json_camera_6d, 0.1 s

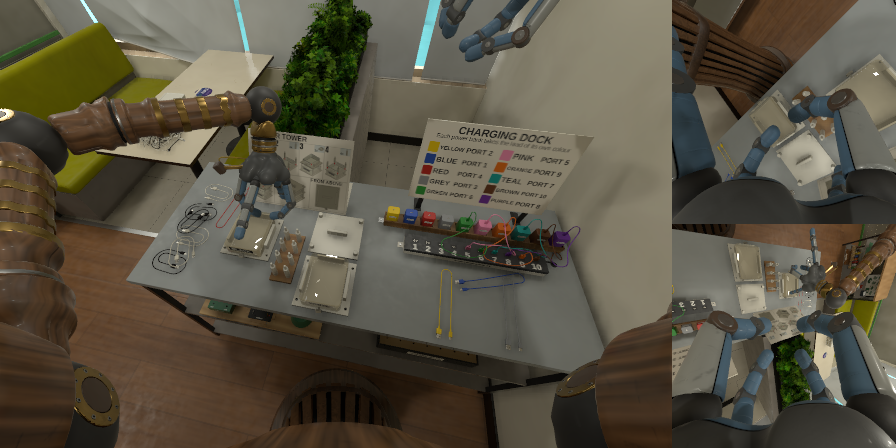R 210 -316 441, -58 47 67, -45 -87 22, 56, tips 0 -38 179, 38 0 179, 0 38 179, -38 0 179. L -195 -19 733, -9 91 41, -98 -15 11, 24, tips 0 21 162, 146 0 157, 0 -22 163, -146 0 158. Base. Head 0 54. Camera 886, 0 -58 -81
{"right": {"position": [0.210, -0.316, 0.441], "rotation": [-0.680, 0.174, -0.713, -0.449, -0.867, 0.217], "gripper": 0.056, "thumb": [0.000, -0.038, 0.179], "index": [0.038, 0.000, 0.179], "middle": [0.000, 0.038, 0.179], "ring": [-0.038, 0.000, 0.179]}, "left": {"position": [-0.195, -0.019, 0.733], "rotation": [-0.159, 0.396, -0.904, -0.983, -0.151, 0.106], "gripper": 0.024, "thumb": [0.000, 0.021, 0.162], "index": [0.146, 0.000, 0.157], "middle": [0.000, -0.022, 0.163], "ring": [-0.146, 0.000, 0.158]}, "base": [0.000, 0.000, 0.000], "head": [-0.002, 0.942]}

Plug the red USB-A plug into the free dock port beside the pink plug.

{"right": {"position": [0.167, -0.343, 0.398], "rotation": [-0.584, 0.231, -0.778, -0.486, -0.867, 0.108], "gripper": 0.056, "thumb": [0.000, -0.038, 0.179], "index": [0.039, 0.000, 0.179], "middle": [0.001, 0.038, 0.178], "ring": [-0.038, 0.000, 0.179]}, "left": {"position": [-0.195, -0.018, 0.733], "rotation": [-0.159, 0.396, -0.904, -0.983, -0.151, 0.106], "gripper": 0.024, "thumb": [0.000, 0.021, 0.162], "index": [0.146, 0.000, 0.157], "middle": [0.000, -0.022, 0.163], "ring": [-0.145, 0.000, 0.158]}, "base": [0.000, 0.000, 0.000], "head": [-0.001, 0.943]}
